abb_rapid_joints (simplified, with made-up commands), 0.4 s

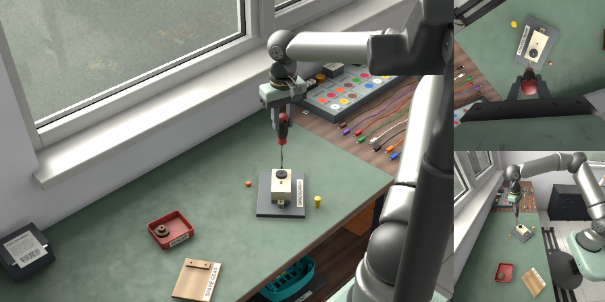R joints 71 54 81 96 -55 79 -142, 527 -197 205, 0 0 -100, 34 94 0, 28. Torso joints 404. Base. Camera -283 645 1026, 62 -49 -61, -66 -75 -6
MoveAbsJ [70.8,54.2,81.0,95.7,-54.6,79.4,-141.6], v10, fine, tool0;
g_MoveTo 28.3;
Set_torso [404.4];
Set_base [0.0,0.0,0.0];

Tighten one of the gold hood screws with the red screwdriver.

MoveAbsJ [70.4,54.5,80.6,95.4,-54.4,79.8,-141.7], v10, fine, tool0;
g_MoveTo 19.0;
